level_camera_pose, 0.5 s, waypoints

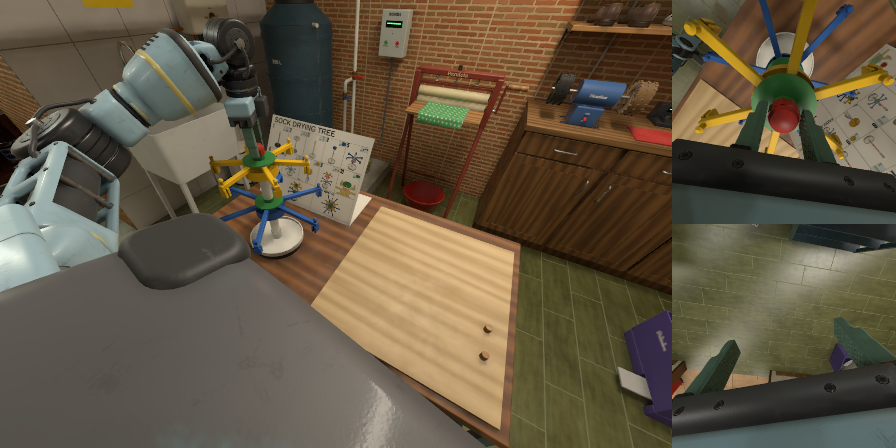R 517 226 -86, 0 100 1, 15 -1 99, 110. L -192 275 554, 1 100 -1, 0 1 100, 37. Base. Head 39 44. Camera 1424, 0 69 72, 100 0 0
R629557229500600501515499599110 L452569389501600499500501600037 B500500500 E500500

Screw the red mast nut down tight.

L452569389501600499498501600024
